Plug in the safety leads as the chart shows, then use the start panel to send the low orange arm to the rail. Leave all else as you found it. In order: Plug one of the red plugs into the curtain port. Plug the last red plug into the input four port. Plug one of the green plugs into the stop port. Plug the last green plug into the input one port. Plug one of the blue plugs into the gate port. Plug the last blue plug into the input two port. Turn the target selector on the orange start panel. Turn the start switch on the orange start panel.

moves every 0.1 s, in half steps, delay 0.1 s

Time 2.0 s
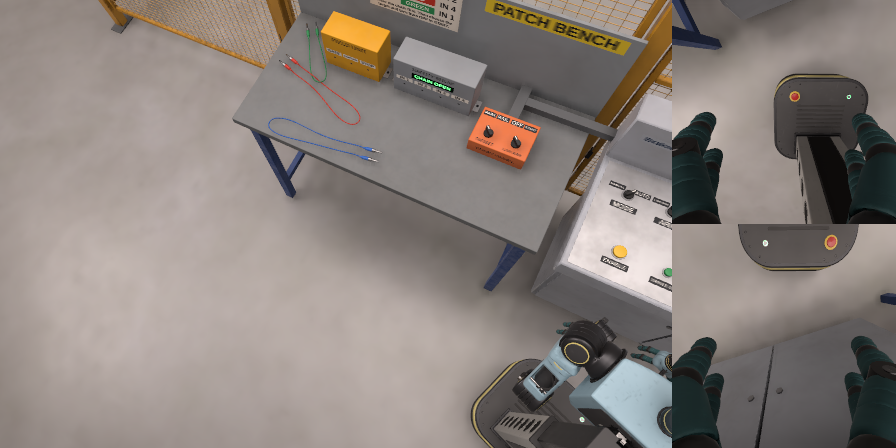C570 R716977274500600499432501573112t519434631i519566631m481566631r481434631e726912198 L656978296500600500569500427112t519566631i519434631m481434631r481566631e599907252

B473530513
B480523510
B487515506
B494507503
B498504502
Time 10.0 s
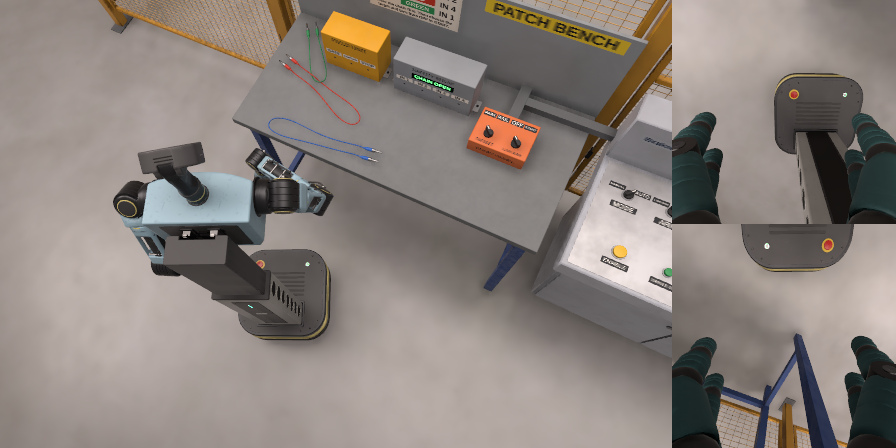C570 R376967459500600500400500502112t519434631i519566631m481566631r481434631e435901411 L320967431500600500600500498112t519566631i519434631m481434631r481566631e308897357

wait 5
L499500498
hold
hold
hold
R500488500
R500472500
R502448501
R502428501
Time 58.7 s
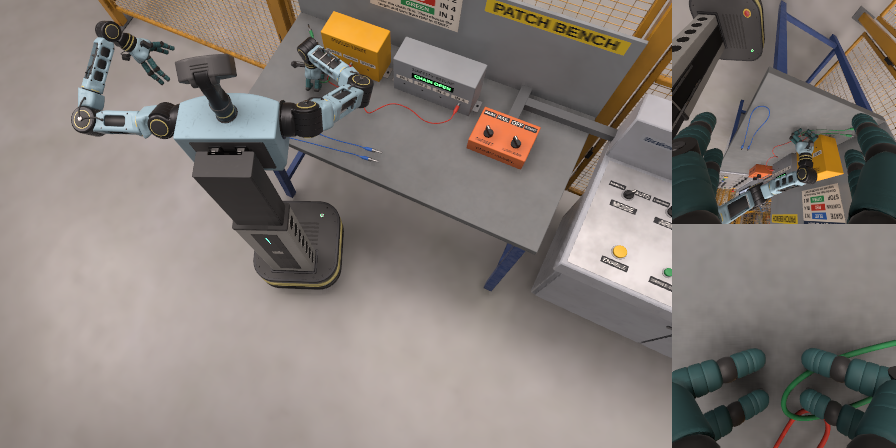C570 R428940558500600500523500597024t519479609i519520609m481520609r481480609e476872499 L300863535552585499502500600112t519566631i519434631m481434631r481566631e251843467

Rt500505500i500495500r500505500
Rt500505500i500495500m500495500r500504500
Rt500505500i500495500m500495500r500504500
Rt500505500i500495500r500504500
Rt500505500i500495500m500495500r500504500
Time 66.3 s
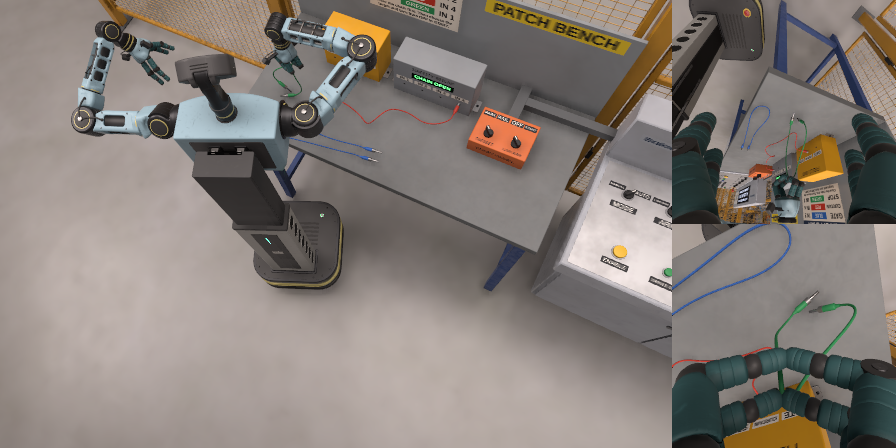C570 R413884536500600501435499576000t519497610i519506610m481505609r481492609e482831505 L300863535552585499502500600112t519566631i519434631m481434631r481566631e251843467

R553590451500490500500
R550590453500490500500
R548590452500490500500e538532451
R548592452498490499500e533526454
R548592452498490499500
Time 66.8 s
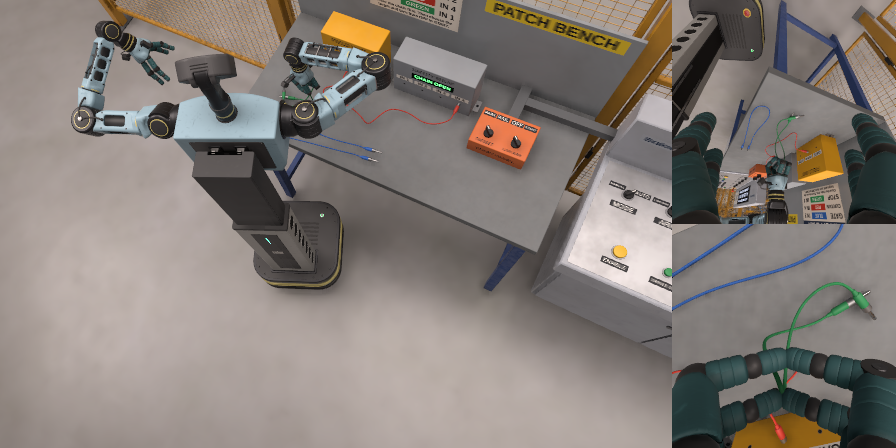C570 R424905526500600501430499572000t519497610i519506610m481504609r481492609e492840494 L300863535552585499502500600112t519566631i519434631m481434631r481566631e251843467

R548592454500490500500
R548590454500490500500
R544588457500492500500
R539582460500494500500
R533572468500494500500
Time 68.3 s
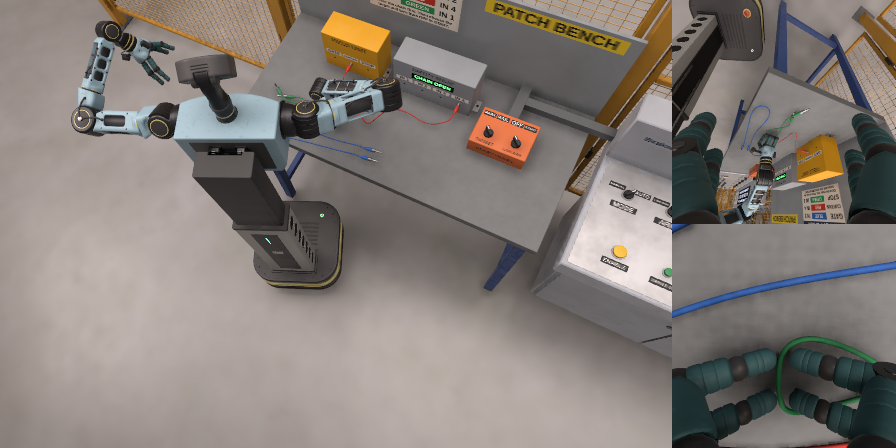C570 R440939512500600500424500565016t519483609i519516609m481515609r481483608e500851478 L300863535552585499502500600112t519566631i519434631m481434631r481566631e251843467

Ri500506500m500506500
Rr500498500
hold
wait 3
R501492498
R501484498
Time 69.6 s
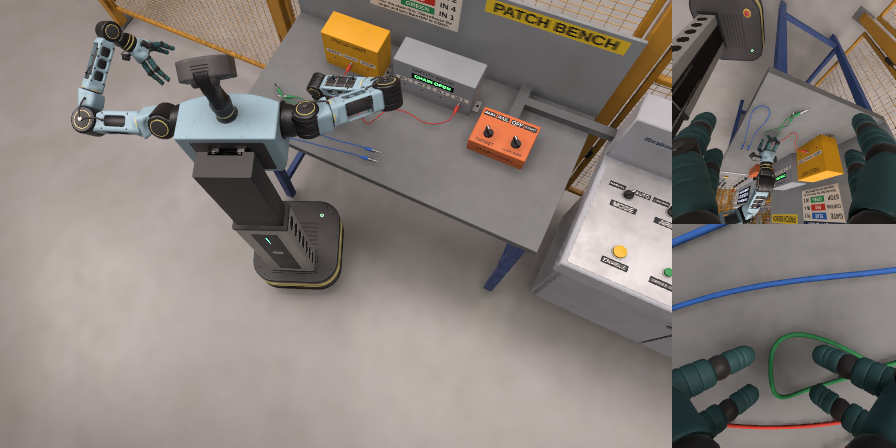C570 R438932513500600500419500559050t519467618i519533619m481533619r481467619e500849478 L301863535552585499502500600112t519566631i519434631m481434631r481566631e251843467

R451478550500440500500i500515508m500515508r500485508
R443484556502432501500i500506502r500494502
R441484557502428501500
R441486557502428501500m500501500
R442486560502428501500e447492565
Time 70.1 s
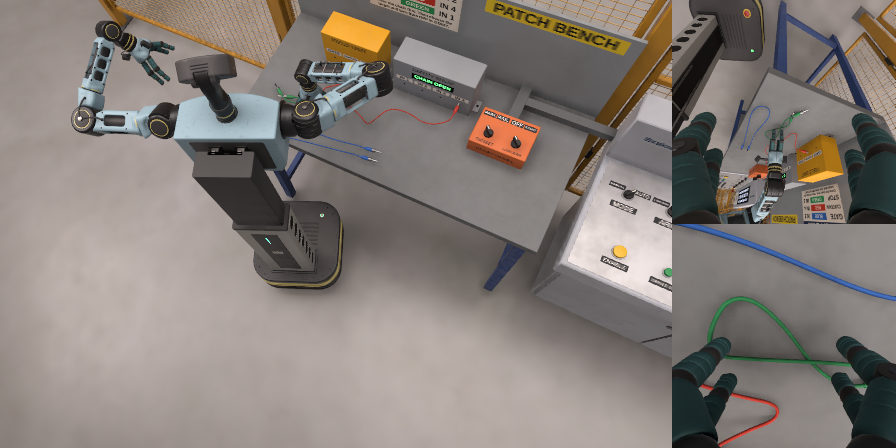C570 R426928525500600500401500514090t519447631i519553631m481553631r481447631e493848492 L300863535552585499502500600112t519566631i519434631m481434631r481566631e251843467

R442486560502430501500e443490562
R443486558502430501500e440488559
R443486558502428501500e440492553
R443486558502428501500
R446486555502434501500
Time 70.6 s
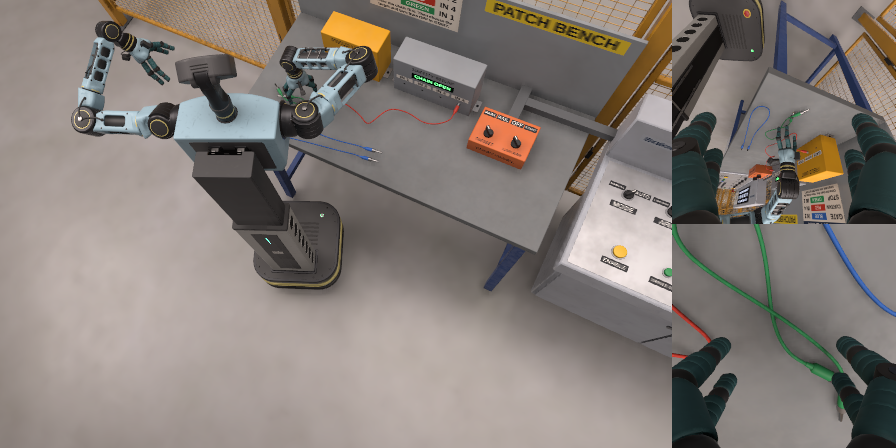C570 R413925539500600500408500460090t519447631i519553631m481553631r481447631e480846506 L300863535552585499502500600112t519566631i519434631m481434631r481566631e251843467

R452488546502442501500
R464490535502456501500
R478492523502470501500
R490496512502484501500
hold
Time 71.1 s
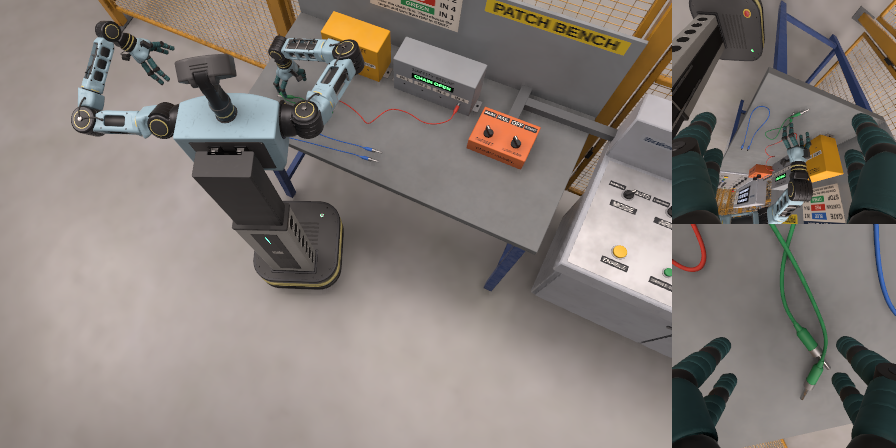C570 R404923548500600500429500430090t519447631i519553631m481553631r481447631e470846513 L300863535552585499502500600112t519566631i519434631m481434631r481566631e251843467

hold
hold
R493504504500504500500t500506500i500494500m500494500r500506500
R480510511500508500500t500512495i500488494m500488495r500512494
R465520519500516500500t500512493i500488493m500488493r500512493
R454526528500522500500t500517484i500484485m500484485r500516485
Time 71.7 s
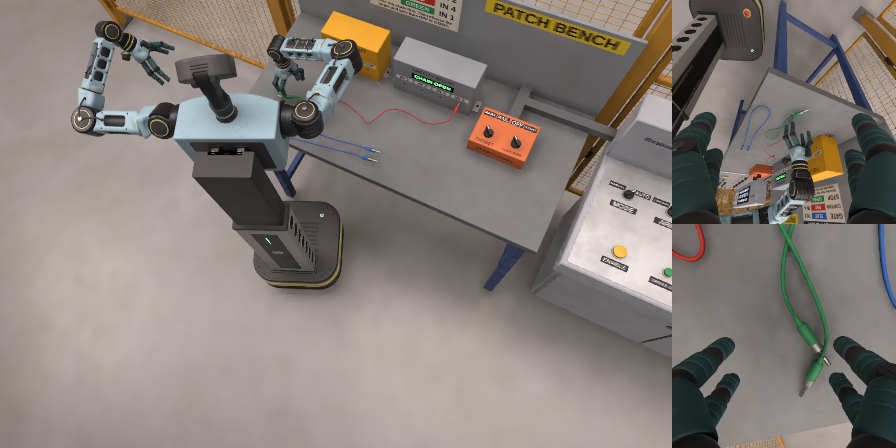C570 R403924549500600500429500430079t519453630i519548630m481548630r481452630e467846514 L300863535552585499502500600112t519566631i519434631m481434631r481566631e251843467

R446528532502526501500t500515484i500485484m500484484r500515484
R444530533502528501500t500512488i500487487m500487487r500513487
R442530532502528501500t500508493i500491491m500491491r500509491
R444530531502526501500t500508497i500492495m500492495r500508495
R454530526502522501500t500505498i500492497m500492497r500508497
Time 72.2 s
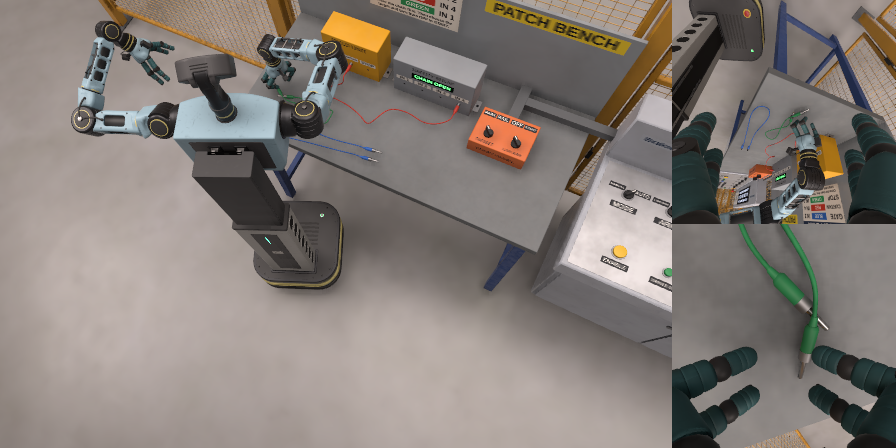C570 R391930556501600500417500445036t519474611i519527612m481527612r481473612e453852518 L300863535552585499502500600112t519566631i519434631m481434631r481566631e251843467

R469530518502516501500t500501498i500497498m500498498r500503498e451518502
R483532509502510501500t500502499i500496499m500497499r500504499e465516500
R495530503t500503499i500497498m500497498r500503498e480512498
R500524500t500505498i500495497m500494497r500505497
R501518498t500500501i500500501m500499500r500500501
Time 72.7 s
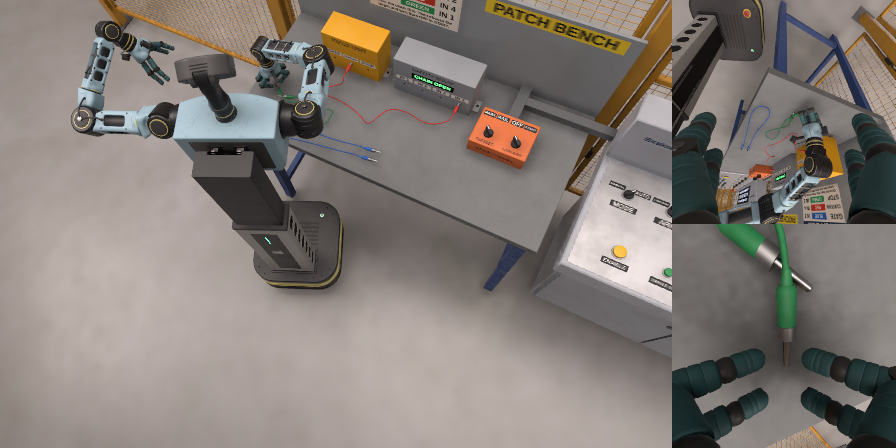C570 R384937560501600500411500455023t519480609i519520609m481520609r481480609e443856519 L300863535552585499502500600112t519566631i519434631m481434631r481566631e251843467

Rt500499501i500501501r500499501
hold
R502500499
Rt500505500i500496500m500496500r500504500
hold
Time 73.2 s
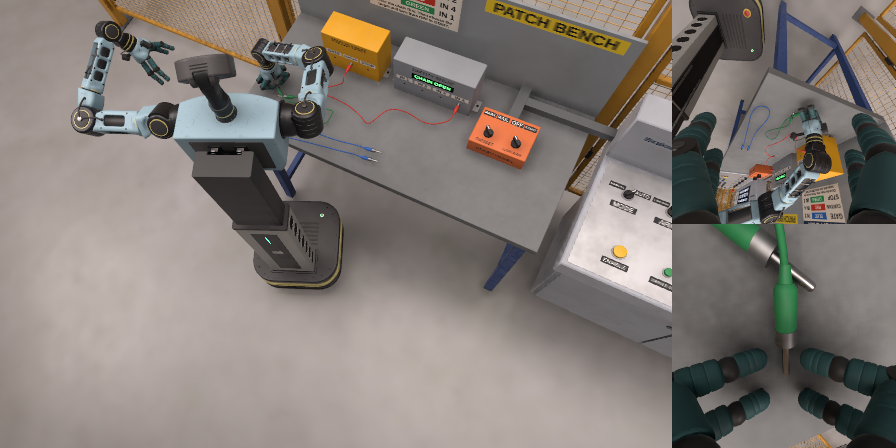C570 R384940561500600500411500455022t519481609i519519609m481519609r481481609e442857518 L300863535552585499502500600112t519566631i519434631m481434631r481566631e251843467

Rt500505500i500496500m500495500r500504500
Rt500505500i500496500m500495500r500504500
Rt500505500i500496500m500495500r500504500
Rt500505500i500496500m500495500r500504500
Rt500505500i500496500m500495500r500504500
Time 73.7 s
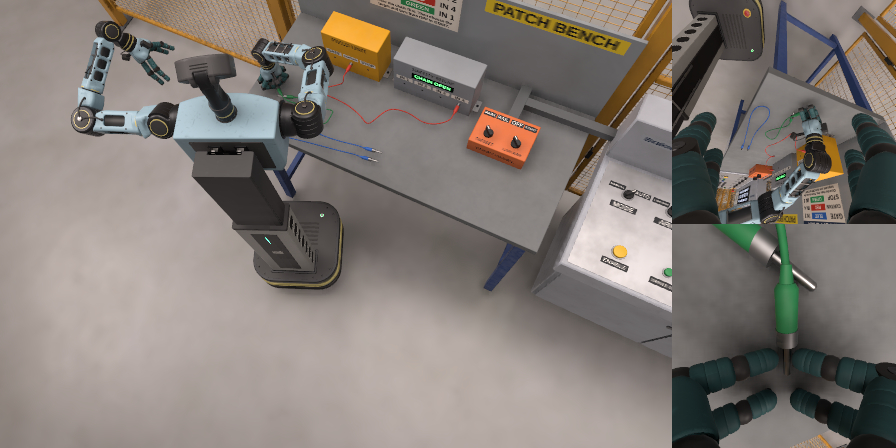C570 R384940561500600500411500455007t519489609i519513609m481512609r481487609e442857518 L300863535552585499502500600112t519566631i519434631m481434631r481566631e251843467

Rt500505500i500496500m500495500r500504500
Rt500504500i500496500m500495500r500504500
Rt500499500i500501501r500504501
Ri500501500r500504500
Rt500502499i500498499m500499499r500501499
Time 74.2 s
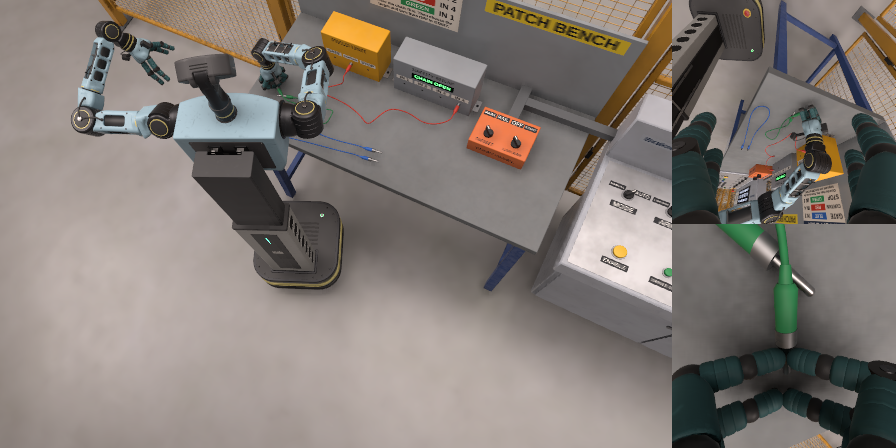C570 R384940561500600500411500455001t519493609i519510609m481506609r481492609e442857518 L300863535552585499502500600112t519566631i519434631m481434631r481566631e251843467

Rt500504498i500495497m500497497r500503497
Rt500504498m500496497
hold
hold
Ri500497499
hold
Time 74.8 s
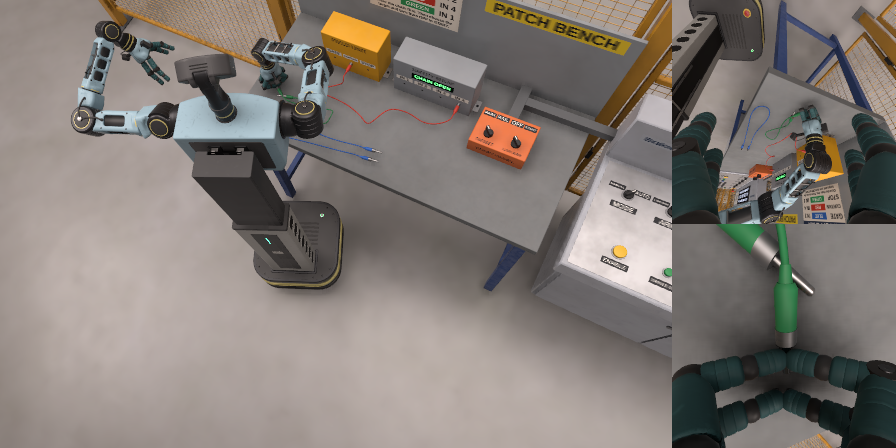C570 R384940561501600500411501455000t519495608i519508608m481505608r481493608e442857518 L300863535552585499502500600112t519566631i519434631m481434631r481566631e251843467

hold
R499500504
R494500513
R488500526
R480500538
R478498545
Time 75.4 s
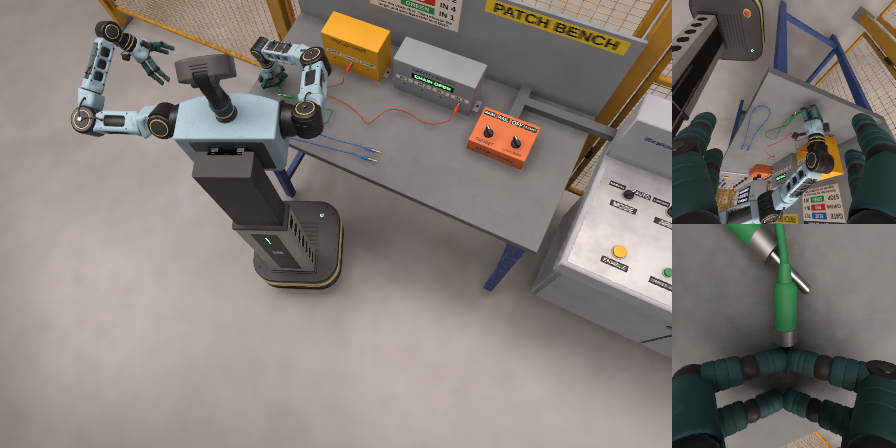C570 R383940563501600500411500455000t519495608i519508608m481505608r481493608e439858518 L300863535552585499502500600112t519566631i519434631m481434631r481566631e251843467

R478498545
R483498537
R488498526m500498498
R494498513t500501500i500499500m500499500r500501500
Rt500499500i500501500m500501500r500499500
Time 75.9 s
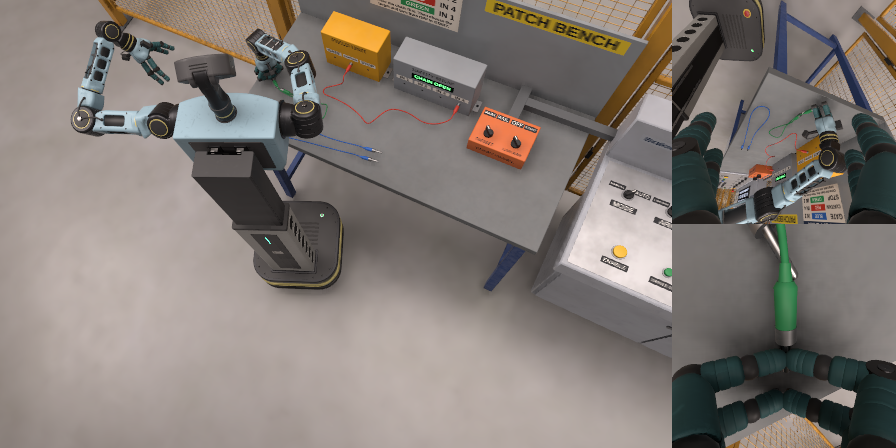C570 R378939572500600499411500455000t519495608i519508608m481505608r481493608e426859517 L300863535552585499502500600112t519566631i519434631m481434631r481566631e251843467

Rt500496500i500504500m500503500r500497500
Rt500494500i500506500m500505500r500495500
Rt500484500i500516500m500516500r500485500
Ri500512500r500487500
Rt500490500i500508500
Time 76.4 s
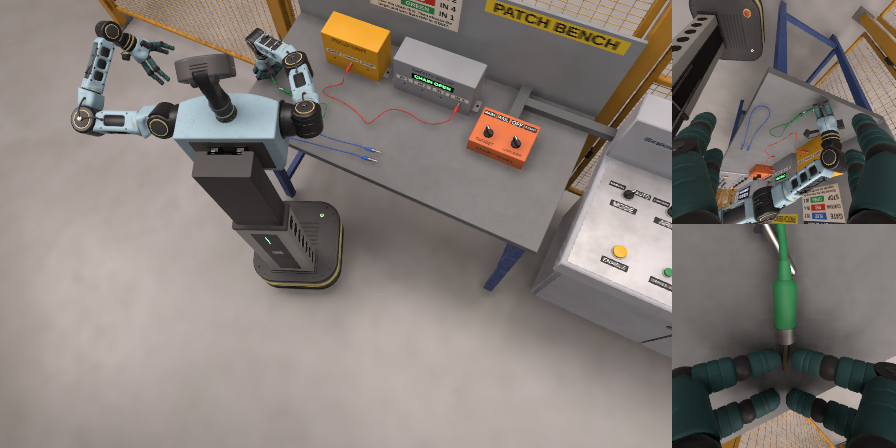C570 R378939573500600500411500455011t519487609i519515609m481512609r481487609e424859517 L300863535552585499502500600112t519566631i519434631m481434631r481566631e251843467

Rr500496500
hold
Rm500501500
R505498491
R509498484
R517498472
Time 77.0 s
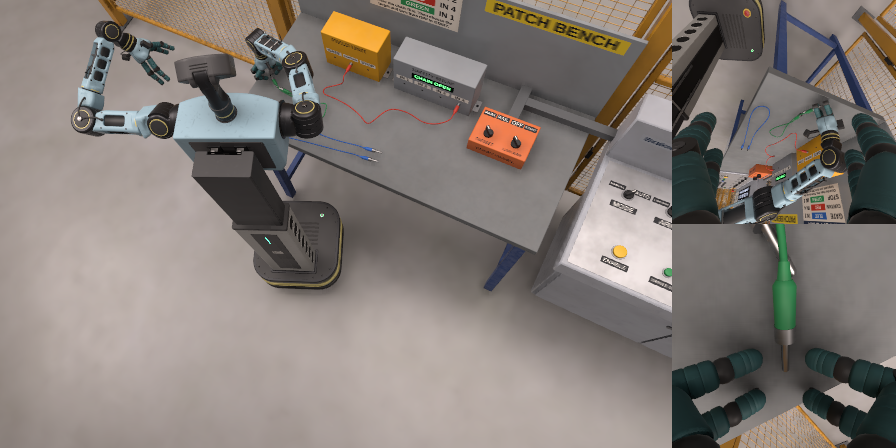C570 R378939573500600500411500455029t519477609i519523609m481523609r481477609e425859517 L300863535552585499502500600112t519566631i519434631m481434631r481566631e251843467

R522498461
R525498453
R526498449499500502500e561488506
R526498449
R525498451
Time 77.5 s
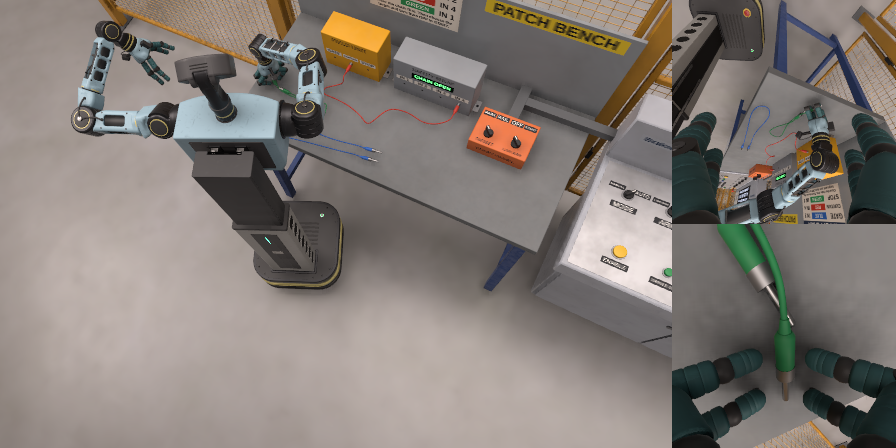C570 R382939565500600501411501455029t519477609i519523609m481523609r481477609e438858518 L300863535552585499502500600112t519566631i519434631m481434631r481566631e251843467

R520498460
R515500471
R510500482
hold
hold
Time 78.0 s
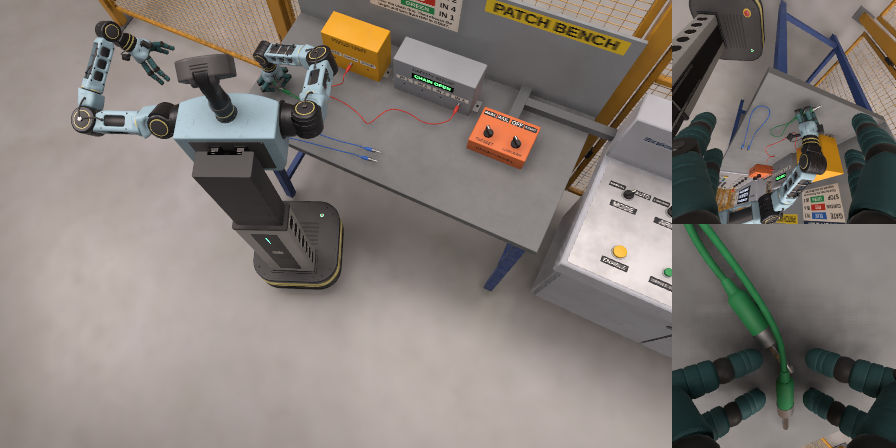C570 R386939557500600501411500455029t519477609i519523609m481523609r481477609e446857518 L300863535552585499502500600112t519566631i519434631m481434631r481566631e251843467

hold
R503500497
R504502495
hold
R504502495
R503502497
hold
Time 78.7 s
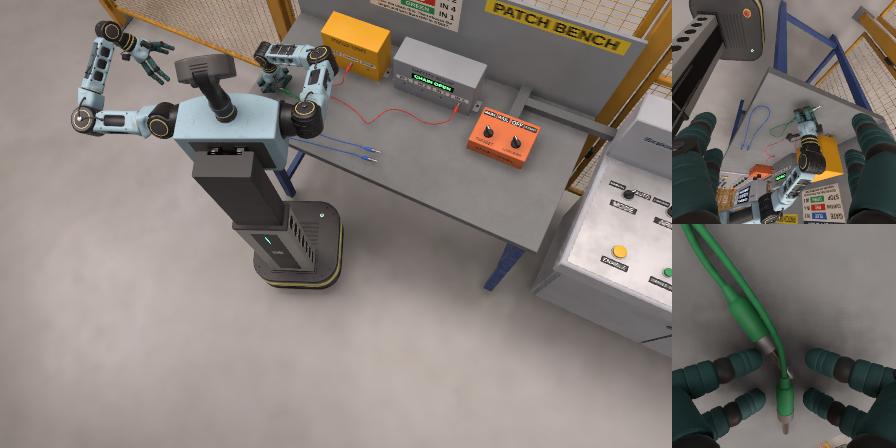C570 R386940557500600500411500455029t519477609i519523609m481523609r481477609e447857518 L300863535552585499502500600112t519566631i519434631m481434631r481566631e251843467

hold
hold
Rt500505500i500495500m500495500r500505500
hold
Rm500495500r500505500
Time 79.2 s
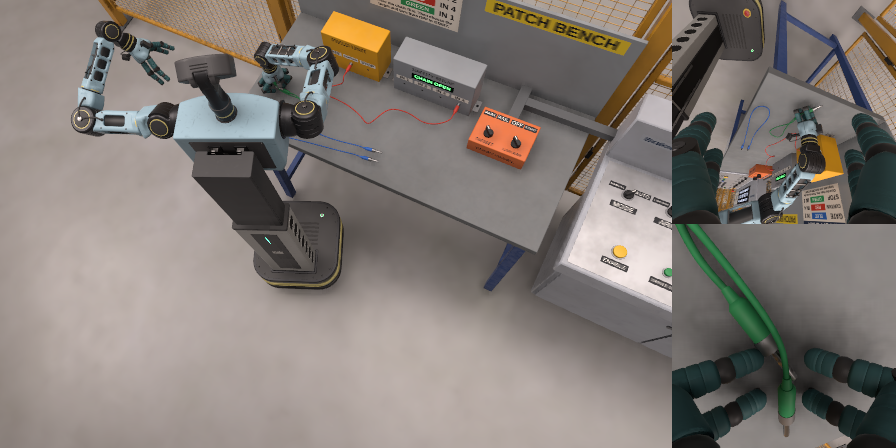C570 R386940557500600500411500455025t519480609i519521609m481521609r481479609e447857518 L300863535552585499502500600112t519566631i519434631m481434631r481566631e251843467

Rt500505500i500495500m500495500r500505500
Rt500505500i500495500m500495500r500505500
Rt500505500m500495500r500505500
Rt500505500i500495500m500495500r500505500
Rt500500501i500500501m500499500r500501500
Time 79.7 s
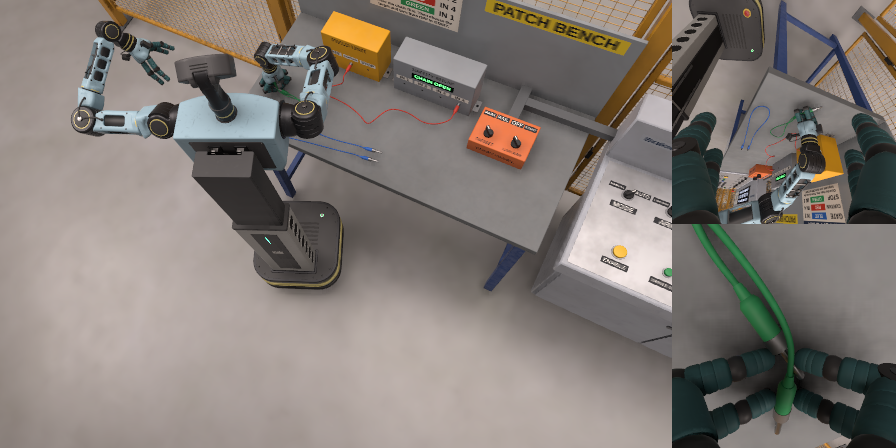C570 R386940557500600500411500455012t519487609i519515609m481514609r481486609e447857518 L300863535552585499502500600112t519566631i519434631m481434631r481566631e251843467

Rt500502499i500497498m500497498r500503498
Rt500504498i500494497m500493496r500507496
Rt500505496i500492495m500491494r500509494
Rt500504497m500492495r500508495
R501500496i500495497r500509495
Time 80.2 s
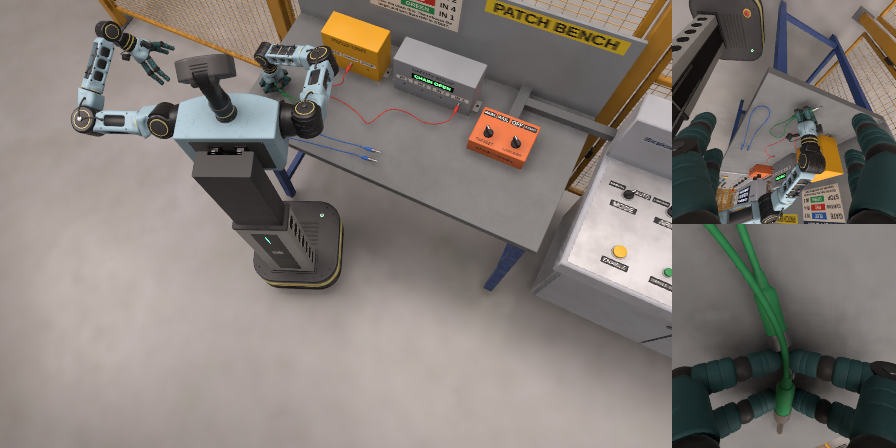C570 R386940557500600500411500455002t519491607i519509607m481512608r481487609e447857518 L300863535552585499502500600112t519566631i519434631m481434631r481566631e251843467

Rm500492496
hold
hold
Rt500502500
hold
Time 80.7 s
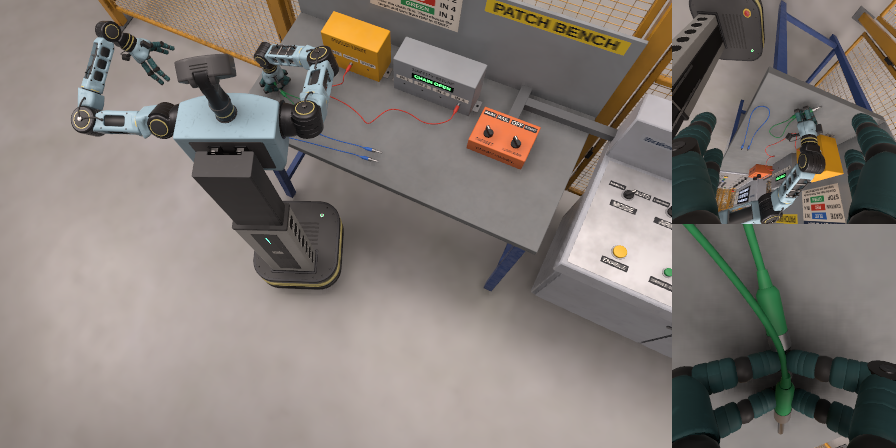C570 R386940556500600500411500455000t519492606i519508606m481512609r481487609e447857518 L300863535552585499502500600112t519566631i519434631m481434631r481566631e251843467

hold
hold
Ri500497498
Rt500499501i500499500m500495498r500505497
Rt500497502i500502502m500499500r500502499
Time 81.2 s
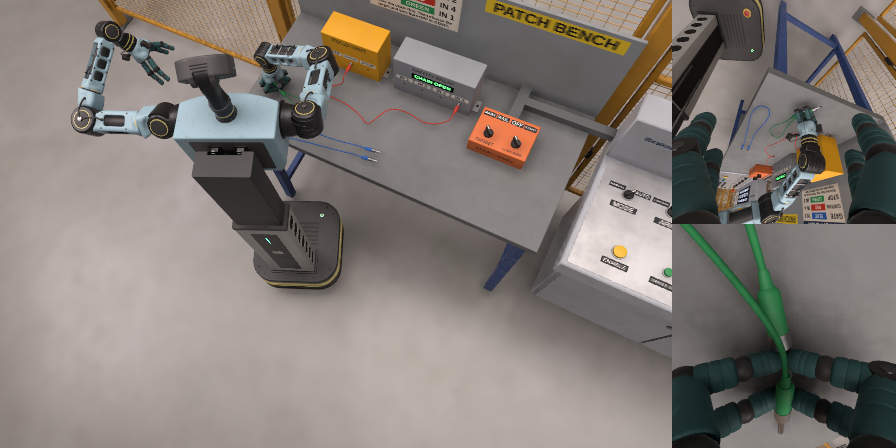C570 R386940556500600500411500455001t519492607i519509607m481512609r481487609e447857518 L300863535552585499502500600112t519566631i519434631m481434631r481566631e251843467

Rt500496502i500503502m500501500r500501500
R502498499t500496502i500504502m500500499
R502492499m500499499
R502482501r500502499
R503474503i500501500
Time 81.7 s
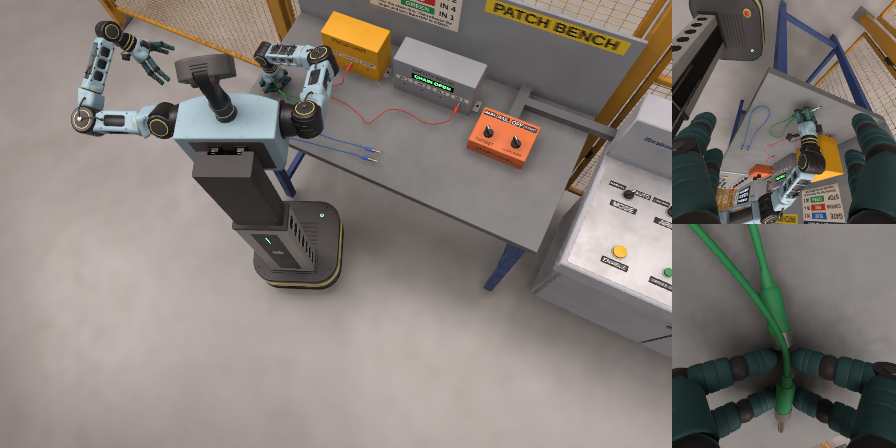C570 R386939557500600500411500455009t519487609i519512609m481514609r481486610e447857518 L300863535552585499502500600112t519566631i519434631m481434631r481566631e251843467

R510472509500504500500i500499500m500498499r500502498
R521476521500508500500t500501500i500499500
R532484533500512500500m500497499r500503498
R542492540500514500500
R546500541500514500500
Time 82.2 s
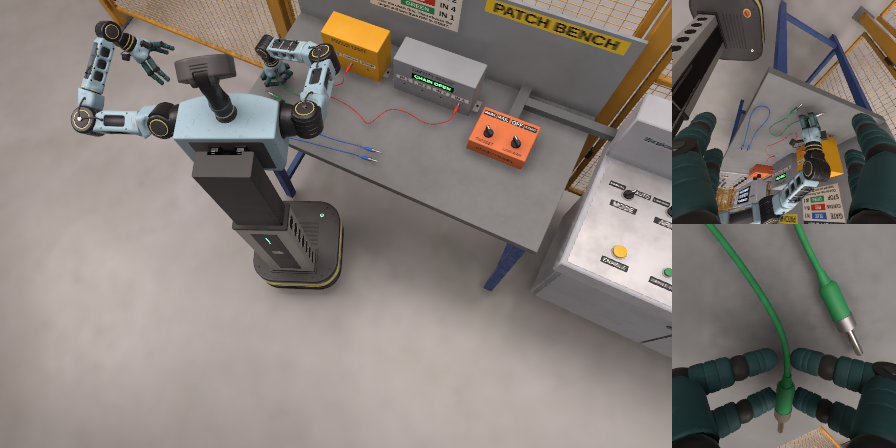C570 R390935561500600500409500459008t519488609i519512609m481513609r481487610e449855518 L300863535552585499502500600112t519566631i519434631m481434631r481566631e251843467

R543506538500514500500m500497499r500503498
R532512531502510501500
R522518523502506501500m500496499r500504498
R514522515
R508520509m500496498
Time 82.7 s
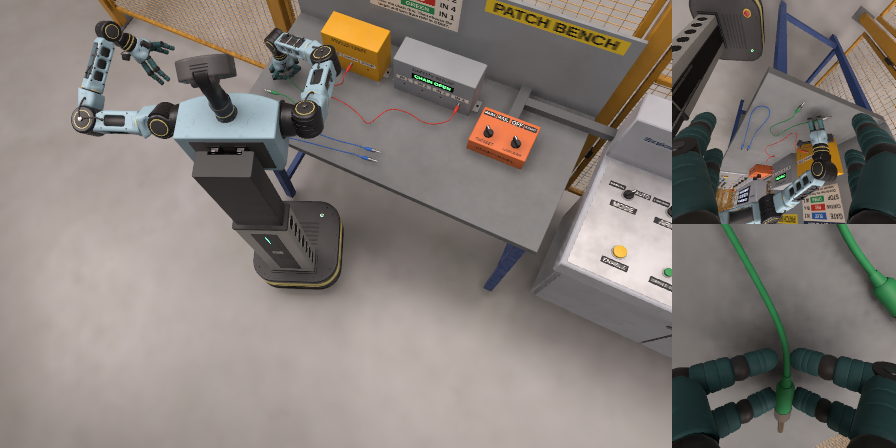C570 R397937569500600500406500467008t519488609i519512609m481513610r481487610e449856518 L300863535552585499502500600112t519566631i519434631m481434631r481566631e251843467

R505512504t500490500i500510500m500507498r500493498
Rm500509498r500492498
Rm500510498r500491498
R501500496m500505500r500495500
Rr500498501
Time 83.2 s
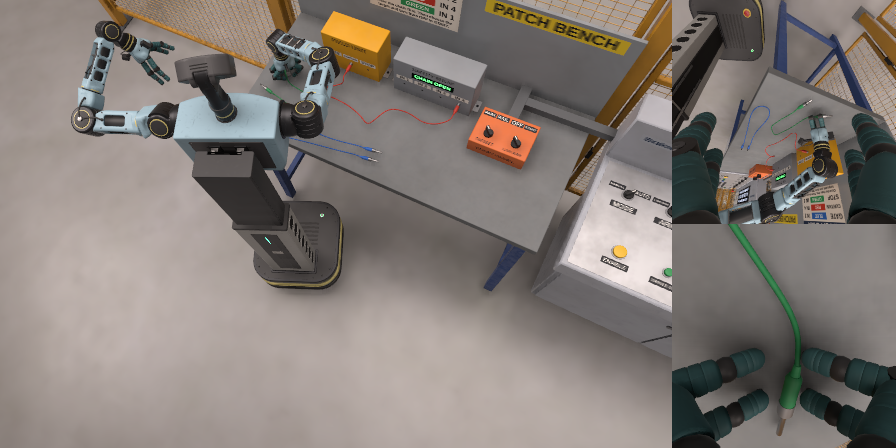C570 R397939570500600500406500467026t519479609i519521609m481521608r481479608e448858518 L300863535552585499502500600112t519566631i519434631m481434631r481566631e251843467

hold
hold
hold
hold
hold
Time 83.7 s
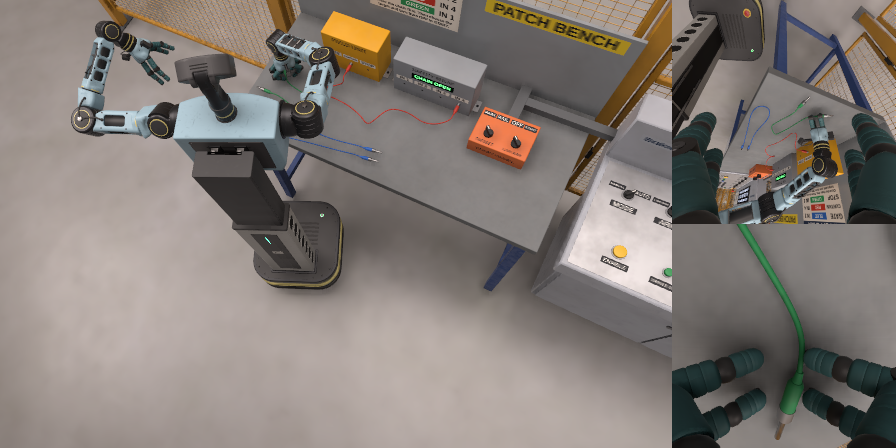C570 R397940570500600500406500467027t519478609i519522609m481522609r481478609e448858518 L300863535552585499502500600112t519566631i519434631m481434631r481566631e251843467

hold
hold
hold
hold
R502500501t500499500i500501500m500501501r500499501
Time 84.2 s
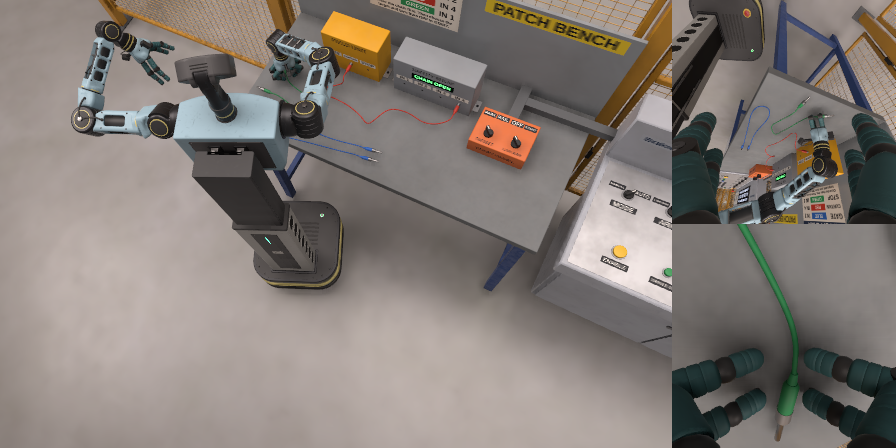C570 R397940570500600500406500467027t519478609i519522609m481522609r481478609e448858518 L300863535552585499502500600112t519566631i519434631m481434631r481566631e251843467

R499500502
Rm500501500r500499500
R498502499
hold
hold
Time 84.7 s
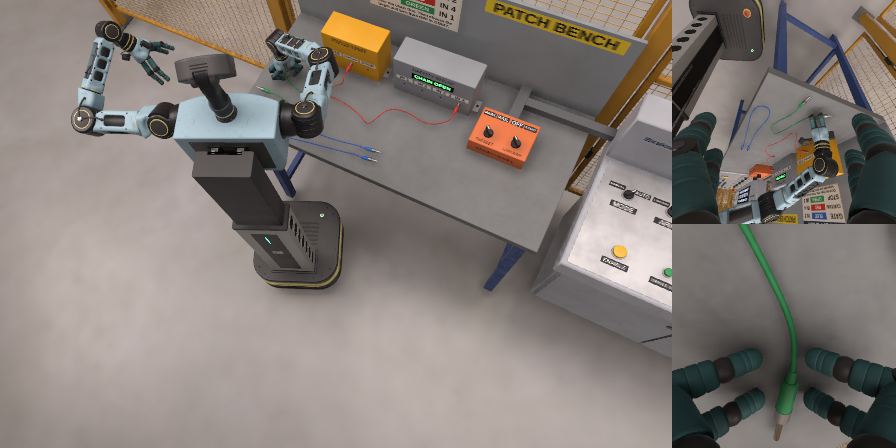C570 R397940570500600500406500467029t519477609i519523609m481523609r481477609e447858518 L300863535552585499502500600112t519566631i519434631m481434631r481566631e251843467

hold
Rt500505500i500495500m500495500r500505500
hold
Rt500505500i500495500m500495500r500505500
Rt500505500i500495500m500495500r500505500
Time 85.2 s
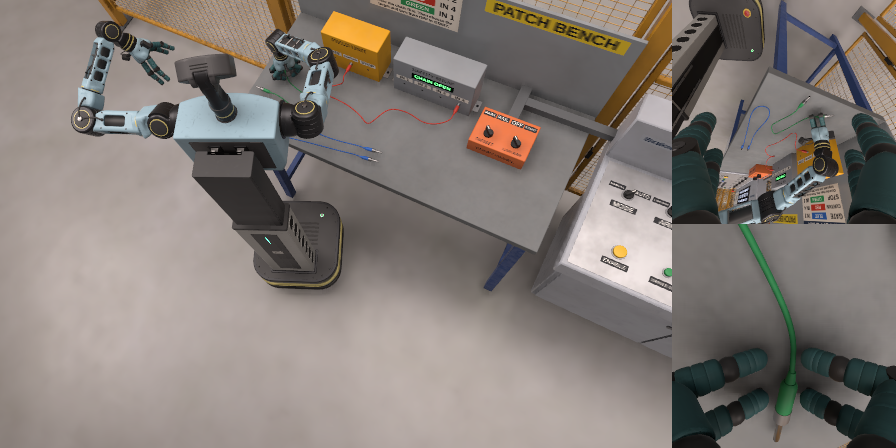C570 R397940570500600500406500467021t519482609i519519609m481520609r481481609e447858518 L300863535552585499502500600112t519566631i519434631m481434631r481566631e251843467

Rt500505500i500495500m500495500r500505500
Rt500505500i500495500m500495500r500505500
Rt500505500i500495500m500495500r500505500
Rt500505500i500495500m500495500r500505500
Rt500505500i500495500m500501500r500499500
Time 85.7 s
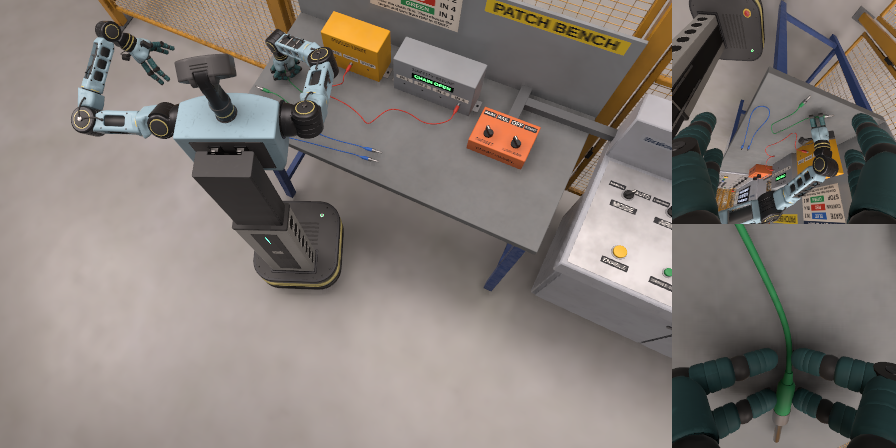C570 R397940570500600500406500467007t519489609i519512609m481514609r481487609e447858518 L300863535552585499502500600112t519566631i519434631m481434631r481566631e251843467

Rt500505500i500495500r500499500
Rt500505499i500495499m500501499
Rt500505500i500494500
Rt500506499i500494499
R502500499t500502498i500497498m500497499r500503498
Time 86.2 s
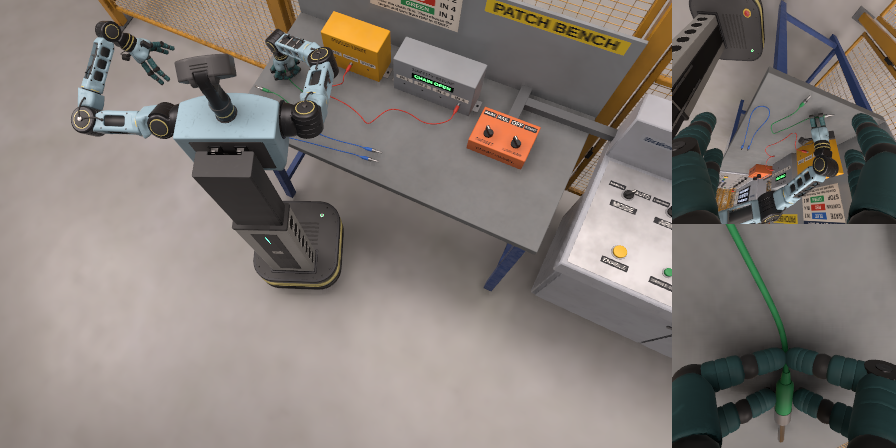C570 R397940570500600500406500467000t519494611i519508611m481514609r481486610e447858518 L300863535552585499502500600112t519566631i519434631m481434631r481566631e251843467

Rt500504496i500493495m500494497r500507496
Rt500506494i500490492m500491495r500509494
Rr500508495
hold
hold
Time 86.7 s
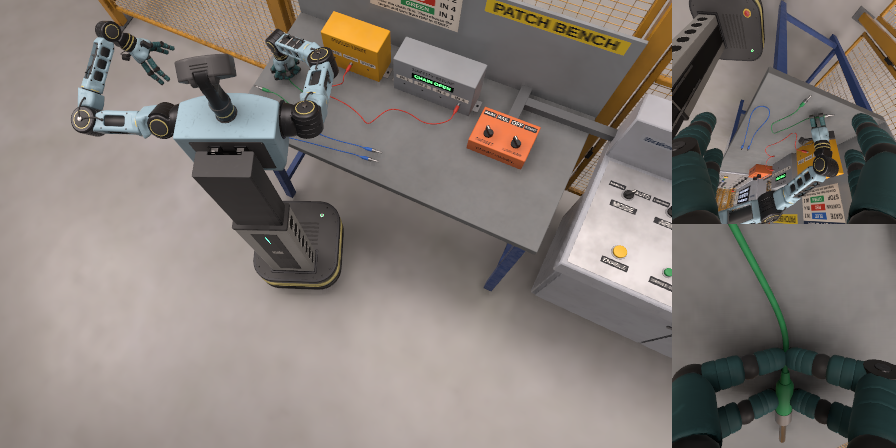C570 R397940571500600500406500467000t519494610i519508610m481512608r481488608e447858518 L300863535552585499502500600112t519566631i519434631m481434631r481566631e251843467

Ri500491494
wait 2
R501494498
R501484498
R501462498e506476506
R503444497
